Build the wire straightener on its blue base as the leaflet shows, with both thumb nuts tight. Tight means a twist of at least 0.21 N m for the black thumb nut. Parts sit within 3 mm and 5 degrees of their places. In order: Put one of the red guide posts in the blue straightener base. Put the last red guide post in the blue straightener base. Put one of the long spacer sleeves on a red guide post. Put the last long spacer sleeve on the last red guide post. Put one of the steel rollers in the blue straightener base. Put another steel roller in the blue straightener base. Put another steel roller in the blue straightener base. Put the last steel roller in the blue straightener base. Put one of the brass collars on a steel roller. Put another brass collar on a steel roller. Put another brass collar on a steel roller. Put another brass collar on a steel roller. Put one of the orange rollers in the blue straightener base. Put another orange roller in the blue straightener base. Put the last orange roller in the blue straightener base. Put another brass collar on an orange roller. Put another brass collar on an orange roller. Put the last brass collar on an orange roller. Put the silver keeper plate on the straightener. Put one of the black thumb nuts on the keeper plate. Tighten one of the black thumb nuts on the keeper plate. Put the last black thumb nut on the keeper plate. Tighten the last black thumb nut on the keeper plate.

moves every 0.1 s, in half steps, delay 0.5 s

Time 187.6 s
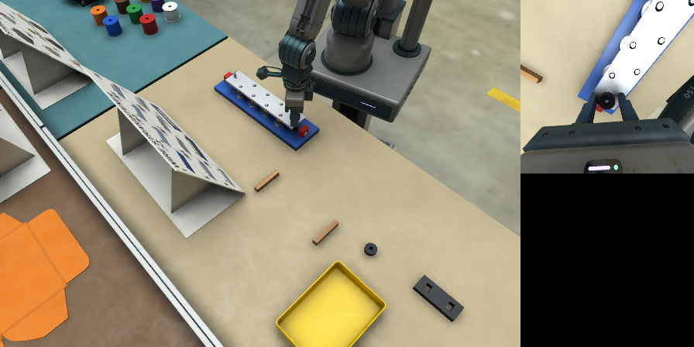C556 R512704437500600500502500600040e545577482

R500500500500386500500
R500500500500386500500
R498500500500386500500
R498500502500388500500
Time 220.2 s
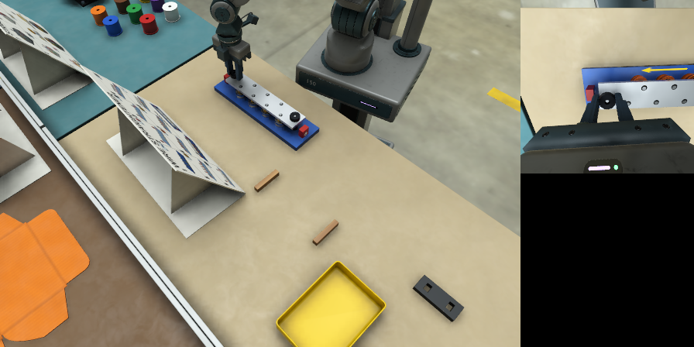C556 R468703482499600500567500426029e531583473

hold
R500500500500474500500
R500500498500430500500
R500500500498396500500
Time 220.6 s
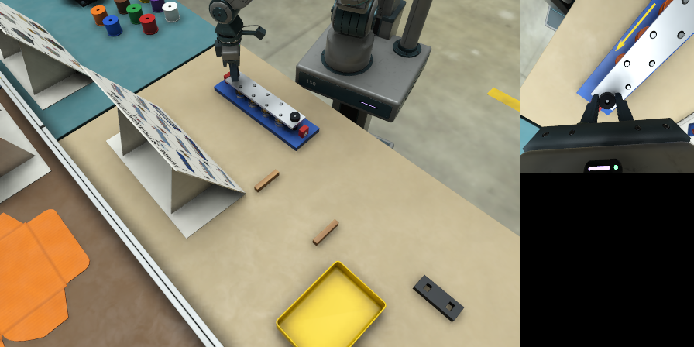C556 R468703482500600500496500400029e532587463

R498498502498386502500
R500498502498386502500
R500498500500384502500
R500500500500384502500
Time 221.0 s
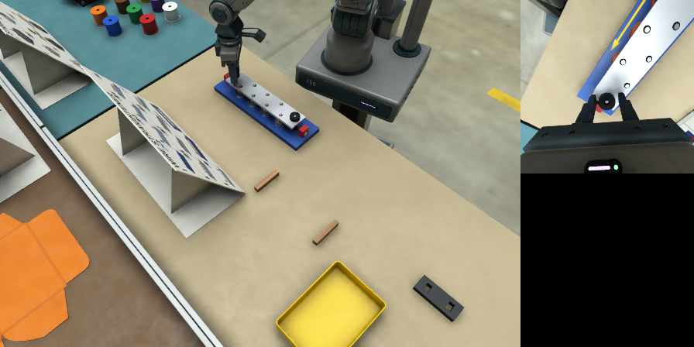C556 R468703482500600500496500400040e532587463

R500500500498386502500
R500500500498386500500
R500498500500384500500
R500498500500384502500
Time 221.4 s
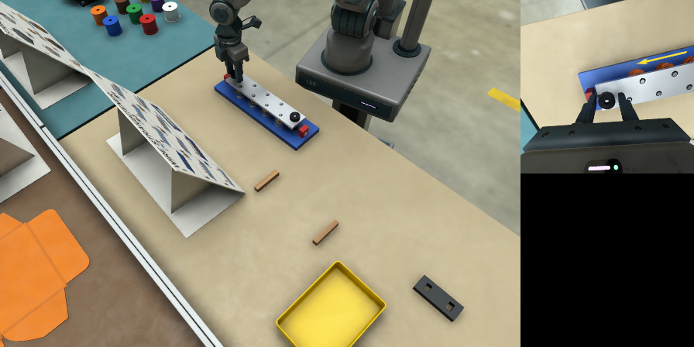C556 R468703482500600500568500426040e531583472

R500500500498386502500
R500500500498386500500
R500500500500384500500
R500500500500384502500
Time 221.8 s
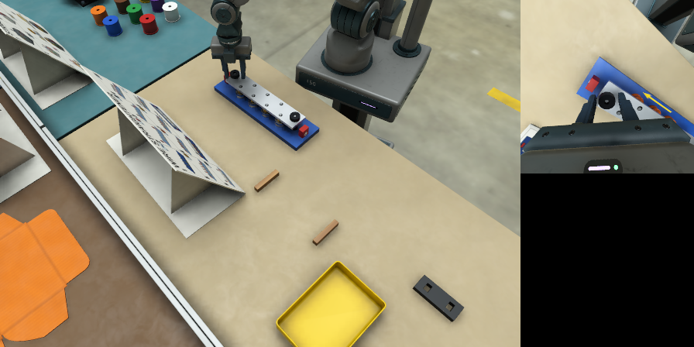C556 R468703482500600500600500501040e529581479

R500500502500386502500
R500498500500386500500
R500498500500386500500
R500500500498384500500
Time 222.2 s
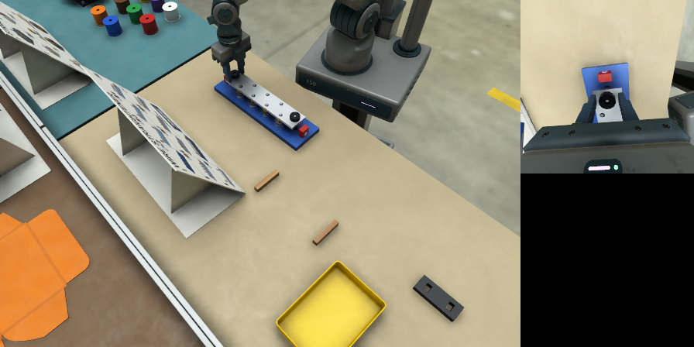C556 R468703482500600500566500575040e528580485

R500500500498384500500
R500500500500384500500
R500500500500386502500
R500500500498386502500
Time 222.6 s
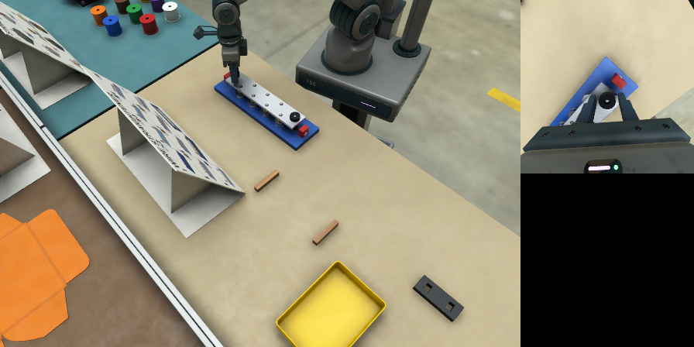C556 R468703482500600500488500599040e528580489

R500500502498386500500
R500500502500384500500
R500500500500384502500
R500500500500384502500
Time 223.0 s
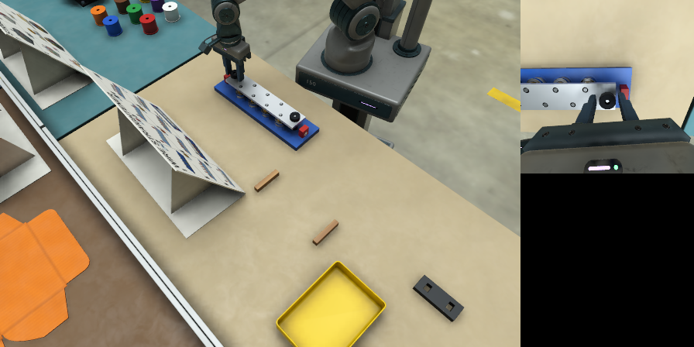C556 R468703482500600500418500557040e527580492

R500500500500386500500
R500500500500386500500
R500500500498384500500
R500498500498410500500
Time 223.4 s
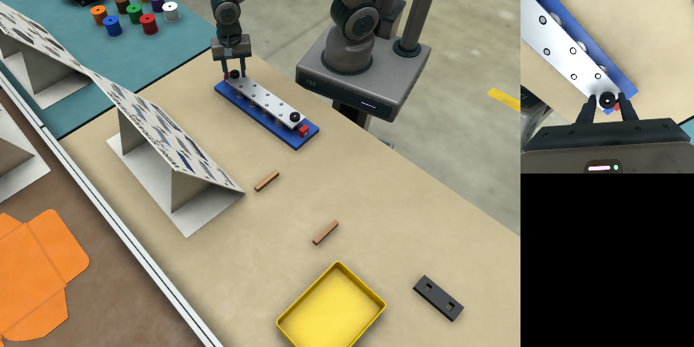C556 R468703482500600500403500478040e526579496

R500500500500454500500
R500500500
hold
hold
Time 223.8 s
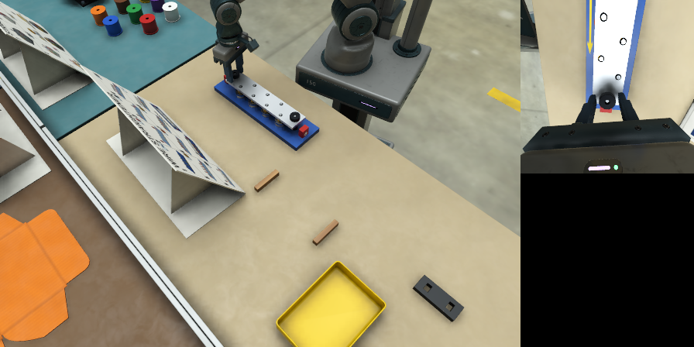C556 R468703482500600501451500413040e525579499

R500500500500502500460
hold
hold
hold
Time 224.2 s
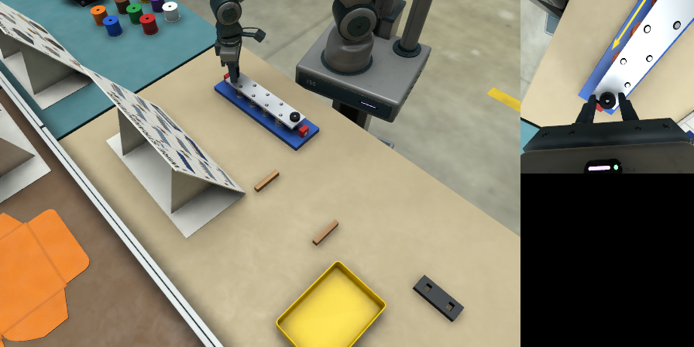C556 R468703482500600500491500400040e525580500

R500500500500524500500
R500500500500568500500
R500500500500602500500
R500500500500614500500
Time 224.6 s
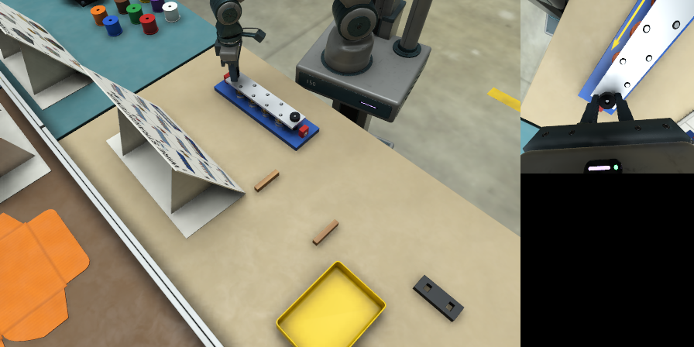C556 R468703482500600500490500400029e525579500

R500500500500616500500
R500500500500616500500
R500500500500616498500
R500500500500616498500
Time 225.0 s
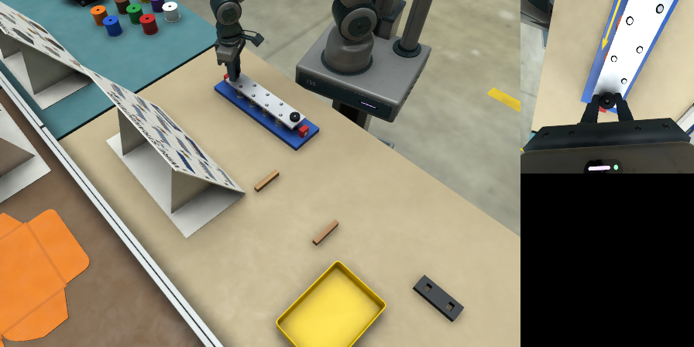C556 R468703482500600500460500409029e525579499

R500500500502616498500
R500500500502614498500
R502500500500614498500
R502500500500616498500
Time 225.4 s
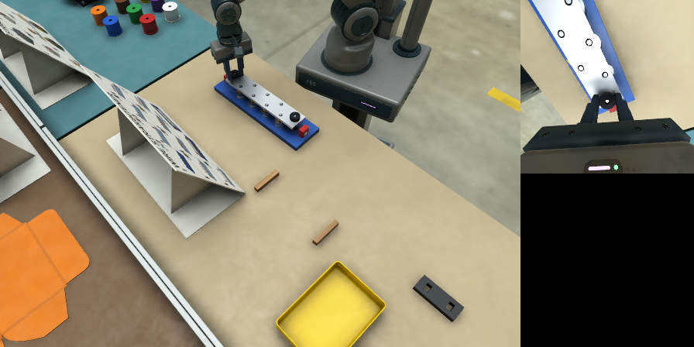C556 R468703482500600500405500469029e526579496

R502502500500616498500
R502502500500616498500
R502502500500616498500
R502502500500614496500
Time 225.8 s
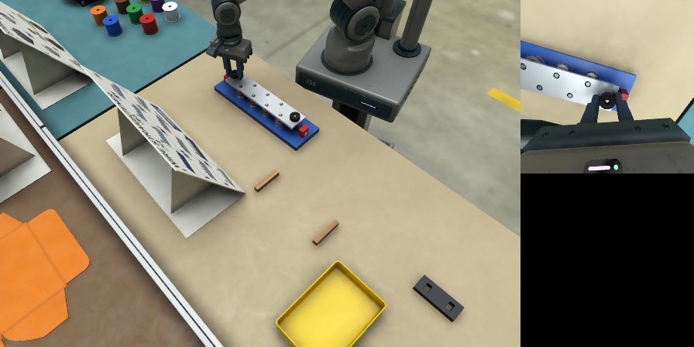C556 R468703482500600500413500550029e527579493

R502502500500614496500
R502502498500616498500
R502502498500616498500
R502502498500616498500
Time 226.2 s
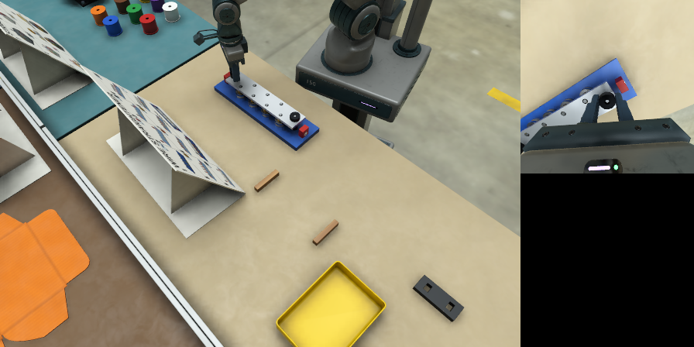C556 R468703482499600500479499598029e528580490

R502502498500616498500
R502502498502614498500
R502502498502614498500
R502502498500616498500
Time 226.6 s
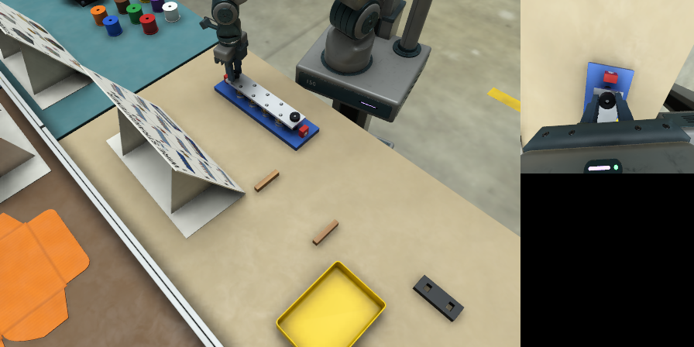C556 R468703482500600500559500581029e528580486

R500504498500616498500
R500504498500614496500
R500504498500614496500
R500504498500616496500
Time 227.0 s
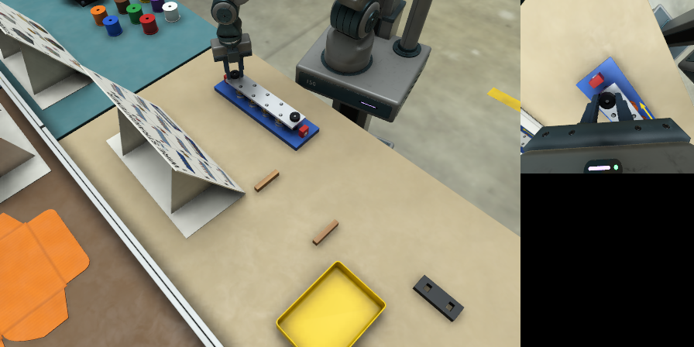C556 R468703482499600500599501511029e529581481

R500504498502616498500
R500504498502616498500e504526437
R500504498500590498515e502528440
R500504498500546498511
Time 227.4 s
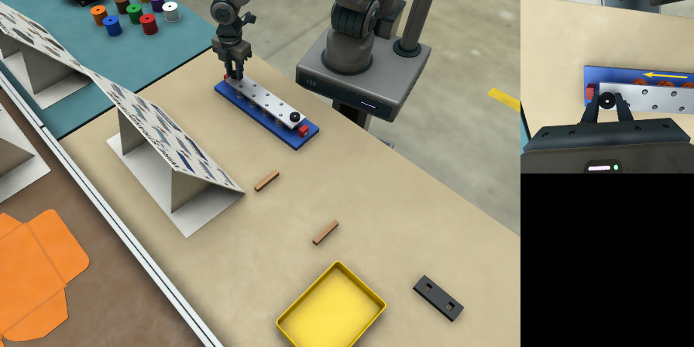C556 R468703482499600500575500433029e530582475

hold
R498500502500500500500
R500500500500474500500
R500500500500430502500
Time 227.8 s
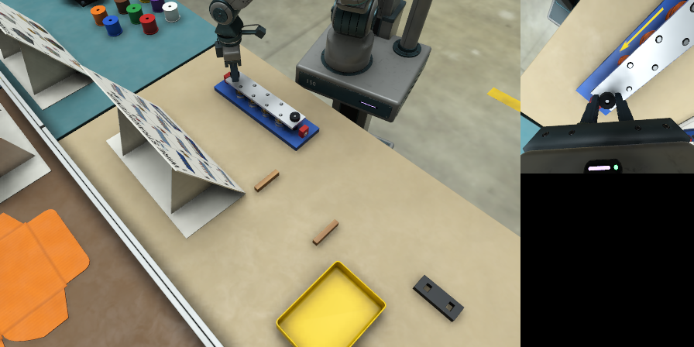C556 R468703482500600500501500400031e532586465

R500500500498396502500
R500498500498386502500
R500498500500386502500
R500498500500384502500
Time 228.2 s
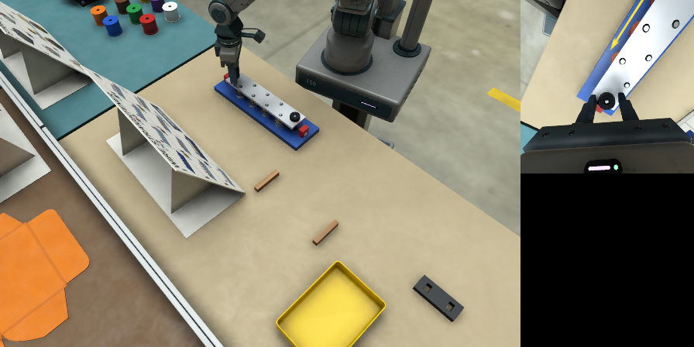C556 R468704482500600500492500400040e532589460

R502500500500384500500
R500500502498386500500
R500498500498386500500
R500498500498386502500
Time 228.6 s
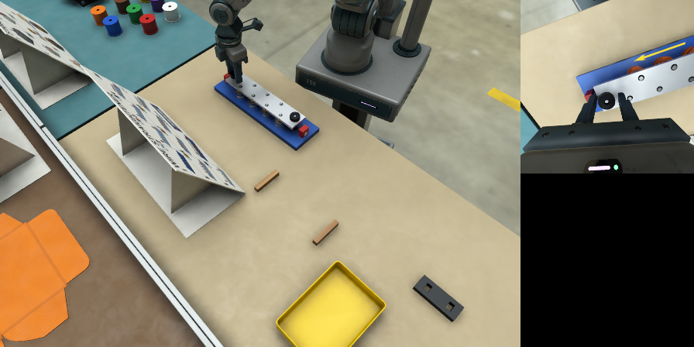C556 R468704482500600500560500420040e531585468

R500500500498384502500
R500500500500384502500
R500500500500386500500
R500500500500386500500
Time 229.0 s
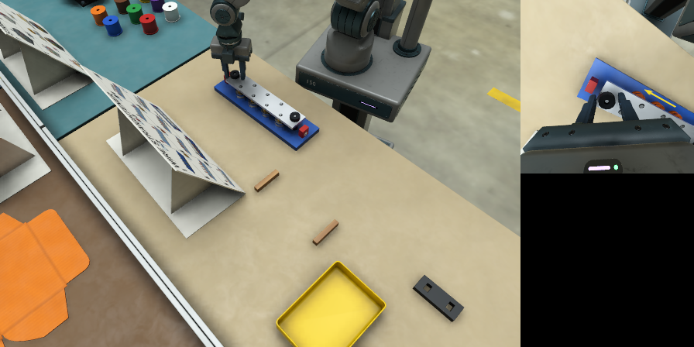C556 R468704482500600500600500491040e530582477

R500500502498384500500
R500498500498384502500
R500498500500386502500
R500500500500386502500
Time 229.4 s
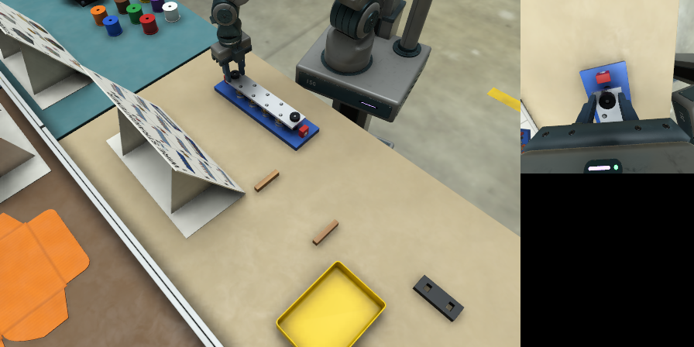C556 R468704482500600500573500568040e529581483

R500500500500386500500
R500500500500384500500
R500500500500384500500
R500500500498386500500
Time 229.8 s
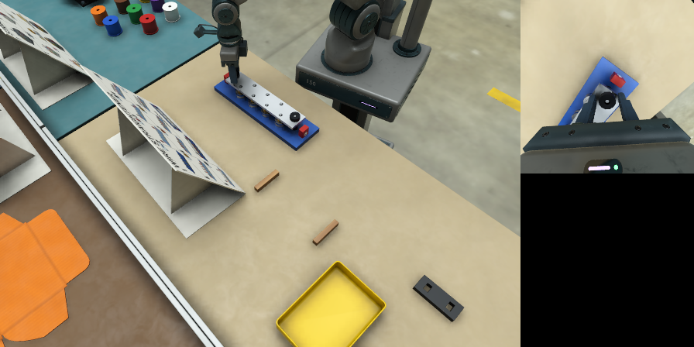C556 R468704482500600500498500600040e528580488

R500500502498386500500
R500500500498384502500
R500500500500384502500
R500500500500384500500
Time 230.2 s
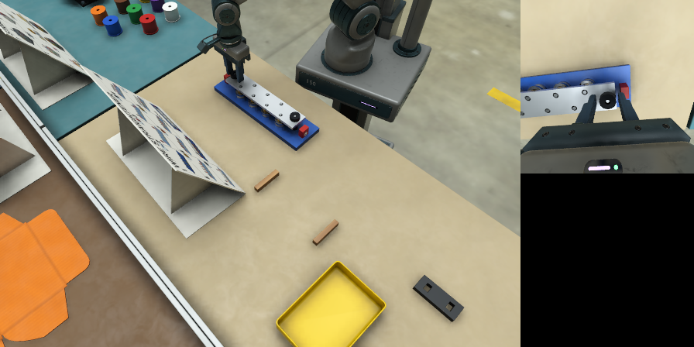C556 R468704482500600500425500566040e527580491

R500500500500386500500
R500500500498386500500
R500498500498384502500
R500500502500384502500
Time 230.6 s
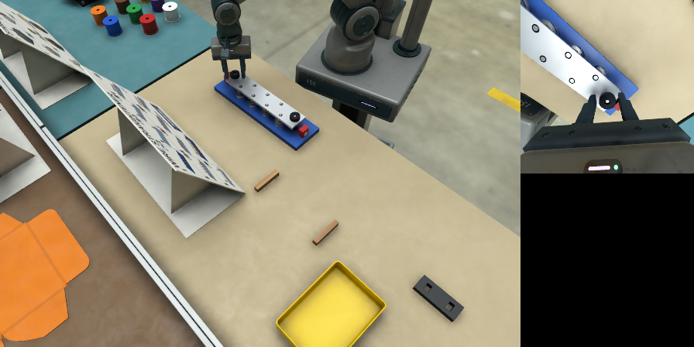C556 R468704482500600500401500488040e526579495

R500500500500410500500
R500500500500456500500
R500500500500488500500
hold
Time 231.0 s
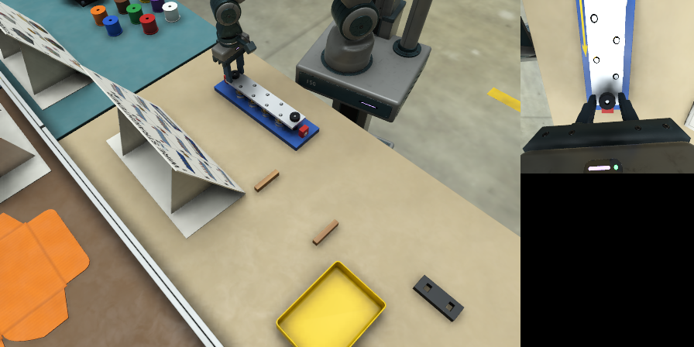C556 R468704482500600500442500418040e525579498

R500500500
R500500500500500500460
hold
hold
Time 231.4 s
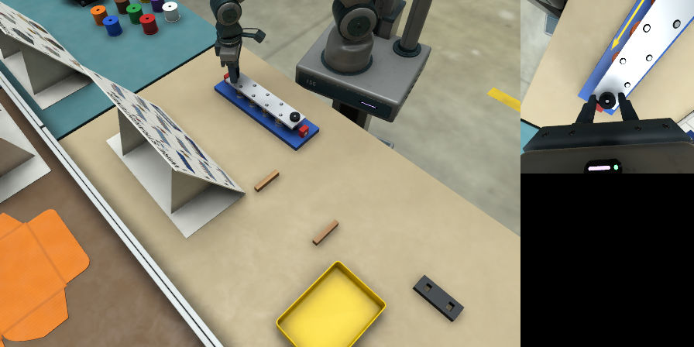C556 R468704482500600500490500400040e524579500

hold
R500500500500526500500
R500500500500570500500
R500500500500602500500
